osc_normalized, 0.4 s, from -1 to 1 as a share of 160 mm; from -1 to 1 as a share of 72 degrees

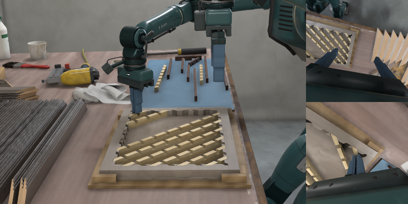R 541 13 48, 0 0 -100, 70 -71 0, 2. L 328 420 266, 0 -1 -100, 1 100 -1, 110. Base. Camera 380 1418 516, 8 -95 -30, -100 -7 -4

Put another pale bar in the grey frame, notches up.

[-0.004, 0.003, 0.044, 0.000, 0.000, 0.000, 0.60, 0.000, 0.000, 0.000, 0.000, 0.000, 0.000, -1.00, 0.000, 0.000, 0.000]
